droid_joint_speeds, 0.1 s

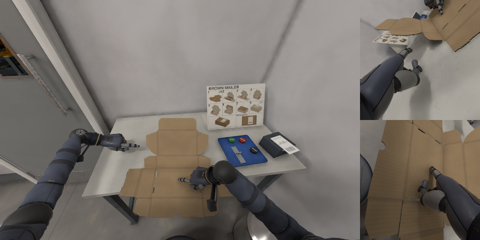R joints 4 31 -29 133 30 -92 -12, 349 -140 783, -3 -25 -97, 55 80 -22, 0, tips 31 83 87, 25 149 90, 6 40 64, -10 38 58, -21 38 55. L joints 39 32 -20 63 92 -85 -96, 594 239 815, 22 -30 -93, 9 95 -29, 0, tips 31 -83 87, 26 -143 97, 6 -40 64, -9 -38 59, -21 -38 54. Torso joints 659. Base. Camera 135 -12 1381, 76 -11 -64, -14 -99 0

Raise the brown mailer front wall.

[0.06, 0.14, 0.00, -0.05, 0.17, 0.15, -0.35, 1.00, 0.000, 0.000, 0.000, 0.017, 0.001, -0.002, 0.000, 0.000, 0.000, 0.000, 0.000, 0.000, 0.000, 0.000, 0.000, -1.11, 0.56, 0.28, 1.38, 0.21, 0.59, 0.84, 1.00, 0.000, 0.000, 0.000, 0.000, 0.000, 0.000, 0.000, 0.000, 0.000, 0.000, 0.000, 0.000, 0.000, 0.000, 0.000, 0.009, 0.000, 0.000, 0.00]
